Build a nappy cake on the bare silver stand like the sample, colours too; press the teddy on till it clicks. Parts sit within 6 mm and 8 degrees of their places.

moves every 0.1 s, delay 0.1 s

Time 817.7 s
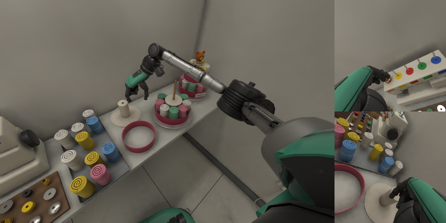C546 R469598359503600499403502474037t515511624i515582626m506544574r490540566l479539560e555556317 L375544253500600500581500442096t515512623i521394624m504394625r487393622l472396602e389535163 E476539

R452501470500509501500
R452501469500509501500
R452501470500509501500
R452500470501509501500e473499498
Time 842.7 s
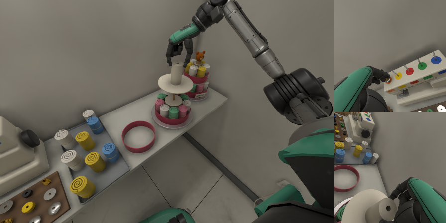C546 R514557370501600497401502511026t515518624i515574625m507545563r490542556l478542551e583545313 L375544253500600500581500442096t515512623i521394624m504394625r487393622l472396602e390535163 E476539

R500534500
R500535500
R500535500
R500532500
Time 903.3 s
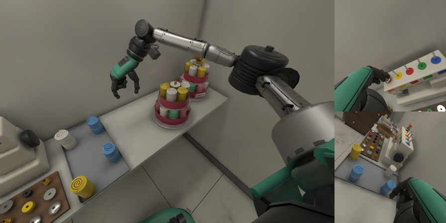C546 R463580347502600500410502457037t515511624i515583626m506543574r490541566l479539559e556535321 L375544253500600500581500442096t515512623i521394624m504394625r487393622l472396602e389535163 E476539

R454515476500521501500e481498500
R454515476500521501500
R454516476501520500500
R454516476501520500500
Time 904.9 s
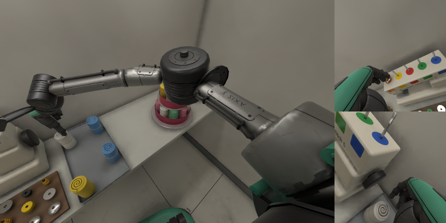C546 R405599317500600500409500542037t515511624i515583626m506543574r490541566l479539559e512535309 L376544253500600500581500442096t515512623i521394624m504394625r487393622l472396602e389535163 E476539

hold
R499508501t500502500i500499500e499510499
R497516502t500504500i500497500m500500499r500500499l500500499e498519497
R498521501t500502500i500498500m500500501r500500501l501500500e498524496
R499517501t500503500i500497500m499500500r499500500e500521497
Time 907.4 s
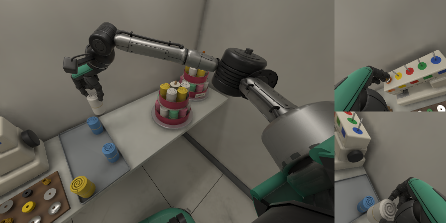C546 R441574339500600501404500528024t515519624i515572625m506543569r490541562l478540556e546537320 L375544253500600500581500442096t515512623i521394624m504394625r487393622l472396602e389535163 E476539

R545476527499494500500
R545477527500495500500e532493498
R545476527500495500500e527491498
R545476527500494499500e523493497
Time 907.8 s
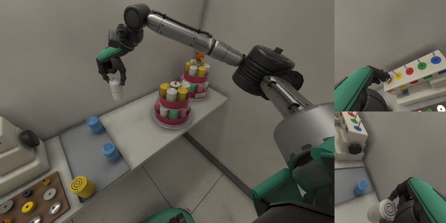C546 R459565350499600501402499521023t515519624i516572625m506543569r490541562l478540556e560535320 L375544253500600500581500442096t515512623i521394624m504394625r487393622l472396602e390535163 E476539

R545476527500494500500e522494496
R546479528500494500500
R547483529500494500500
R547490529500494500500
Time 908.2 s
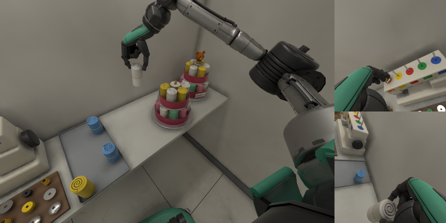C546 R478556361499600501401499513023t515519624i516572625m506543569r490541562l478540556e570533318 L375544253500600500581500442096t515512623i521394624m504394625r487393622l472396602e389535163 E476539

R548496530500494500500
R548504529500494499500
R545510528500495499500e509501497
R536511522500496500500e506499499
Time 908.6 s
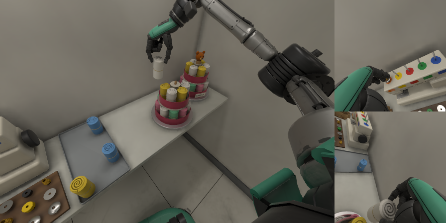C546 R497555373500600500400500504023t515519624i516572625m506543569r490541562l478540556e575533317 L375544253500600500581500442096t515512623i521394624m504394625r487393622l472396602e389535163 E476539

R526509516500497500500i499497500
R513505508
hold
hold
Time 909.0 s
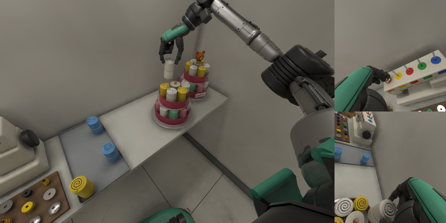C546 R507559379499600500400499501023t515520624i515572626m506543569r490541562l478540556e577534316 L375544253500600500581500442096t515512623i521394624m504394625r487393622l472396602e389535163 E476539

hold
hold
hold
R500508502499500498500
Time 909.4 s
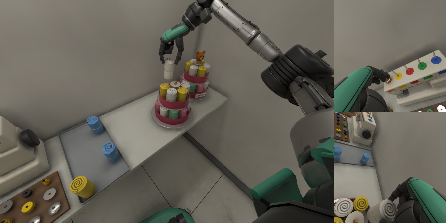C546 R506559379500600500400500501023t515520624i514572626m506543569r490541562l478540556e577534316 L376544253500600500581500442096t515512623i521394624m504394625r487393622l472396602e389535163 E476539

R500516503497500496500
R500523502496500495500
R500523500496500496500
R500522499
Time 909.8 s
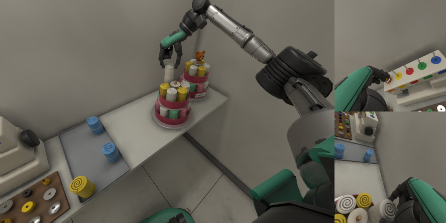C546 R507566379505600496400505501023t515520624i514572626m506543569r490541562l478540556e575535317 L376544253500600500581500442096t515512623i521394624m504394625r487393622l472396602e390535163 E476539

R500519500
R501518500
R500518499
R500520498502501501500
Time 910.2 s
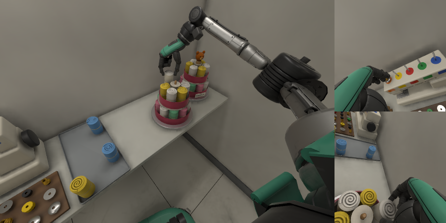C546 R507574379506600495400506500023t515520624i514572626m506543569r490541562l478540556e574538317 L376544253500600500581500442096t515512623i521394624m504394625r487393622l472396602e389535163 E476539

R500520498502500502500
R501517498503500502500
R501513499503500503500
R501507499
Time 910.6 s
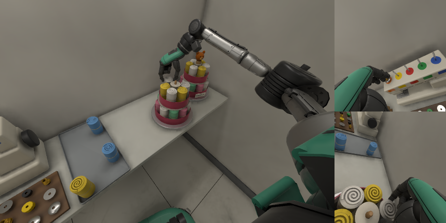C546 R507581378504600498400504501023t515520624i514572626m506543569r490541562l478540556e577542316 L376544253500600500581500442096t515512623i521394624m504394625r487393622l472396602e389535163 E476539

R501503499
hold
hold
R500501500t500503499i501497499
R500502500t500501500i500499500
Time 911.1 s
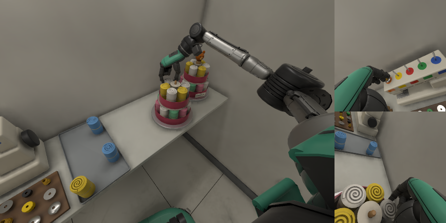C546 R507583378502600499400502501023t515520624i514572626m506543569r490541562l478540556e579543315 L376544253500600500581500442096t515512623i521394624m504394625r487393622l472396602e389535163 E476539

Rt500499500i500501500
Rt500498500i500502500
R500499500t500498500i500502500
R500495500t500497500i500503500
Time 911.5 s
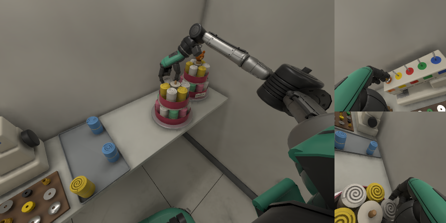C546 R507583378502600499400502501025t515518624i515574626m506543569r490541562l478540556e579543315 L376544253500600500581500442096t515512623i521394624m504394625r487393622l472396602e389535163 E476539

R499483499t500495500i500506500m500500501r500500501l500500501
R496473496t500497500i500503500m500500503r500500502l500500502e500487501
R482473484500502500500t500494500i500506500m500500504
R468480472500505500500t500497500m500500504r500500502
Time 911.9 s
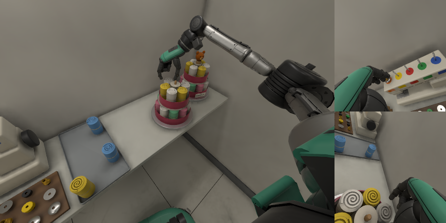C546 R506576377502600499400502501031t515514624i515578626m506543571r490541563l478540557e579541315 L375544253500600500581500442096t515512623i521394624m504394625r487393622l472396602e389535163 E476539

R460489462500506500500r500500502l500500501
R460493458500506500500
R462500455500506500500r500499501
R465505454500506500500r500499501l501499501e501499500
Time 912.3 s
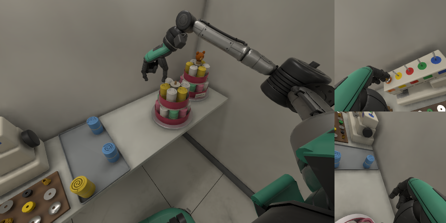C546 R490572362502600499400502509036t515512624i515582626m506543574r490541565l478540558e580540315 L375544253500600500581500442096t515512623i521394624m504394625r487393622l472396602e390535163 E476539

R469511452499506500500e503500499
R472514451499506501500
R474516451500506501500m500500501
R474517451500506500500
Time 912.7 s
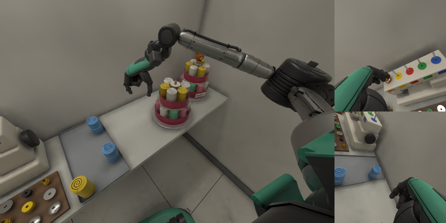C546 R477576342501600499402502518036t515511624i515582626m506543574r490540566l479539559e580540315 L376544253500600500581500442096t515512623i521394624m504394625r487393622l472396602e389535163 E476539

R474518450500506500500
R474518450500506500500
R474518451500506500500
R474518451500506500500e474505507
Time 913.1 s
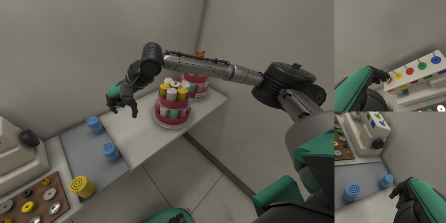C546 R466583322501600500403501526036t515511624i515582626m506543575r490540566l479539559e575542316 L376544253500600500581500442096t515512623i521394624m504394625r487393622l472396602e389535163 E476539

R474518451500506501500e469507506
R474517451500506501500
R474518451500506500500
R474518451500506500500
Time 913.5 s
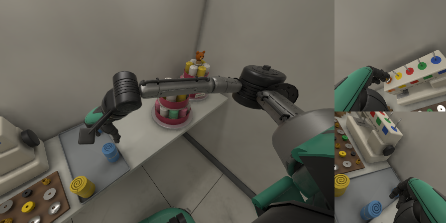C546 R455590302500600500406500533036t515511624i515582626m506543575r490540566l479539559e563546319 L376544253500600500581500442096t515512623i521394624m504394625r487393622l472396602e389535163 E476539

R474518452500506500500
R475517454500505500500
R480513462500504500500
R486509473501503501500
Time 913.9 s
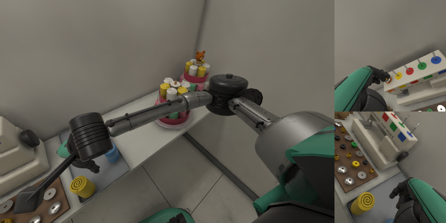C546 R445597283501600500409501540036t515511624i515582626m506543575r490540566l479539559e544552318 L376544253500600500581500442096t515512623i521394624m504394625r487393622l472396602e390535163 E476539

R493505486
R498502495500501500500
hold
hold
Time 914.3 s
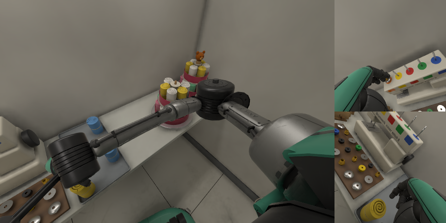C546 R442599277500600500410500543036t515511624i515582626m506543575r490540566l479539559e536555316 L376544253500600500581500442096t515512623i521394624m504394625r487393622l472396602e389535163 E476539

hold
hold
R500499501
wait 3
R499508499e499500500
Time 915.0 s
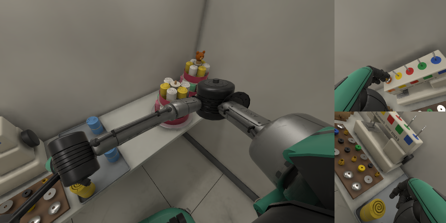C546 R442599278500600500410500543036t515511624i515582626m506543575r490540566l479539559e536555316 L376544253500600500581500442096t515512623i521394624m504394625r487393622l472396602e389535163 E476539

R497516499t501504500i501497500m500500498r500500499l500500499
R497519499t500502500i500498500m500501500r499500500l500500501
R498517499t500502500i500498500l500500501
R500512500t500504500i500497500m500500499r500500499l500500499
